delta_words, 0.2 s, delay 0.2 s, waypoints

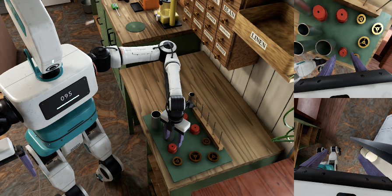R -426 731 354, 0 100 0, -84 0 -54, 128. L 103 1036 711, -1 100 1, 76 1 -66, 61. Base. Camera 1128, -1 72 69, 100 2 0

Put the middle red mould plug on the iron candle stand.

R right 0 ccw 1 L down 24 tipaway 0 B499500500
